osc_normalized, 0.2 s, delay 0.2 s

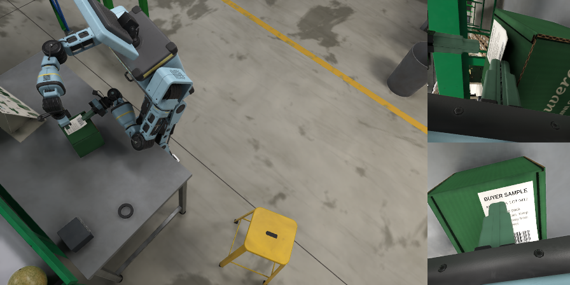R 515 -13 181, 0 0 -100, 0 -100 0, 0. L 417 -24 159, 97 0 -26, -26 0 -97, 0. Base. Camera 527 1043 1647, -35 -31 -88, -78 62 9

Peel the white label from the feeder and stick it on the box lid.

[0.001, 0.001, -0.096, 0.000, 0.000, 0.000, 1.00, 0.000, 0.000, 0.000, 0.000, 0.000, 0.000, 1.00, 0.000, 0.000, 0.000]
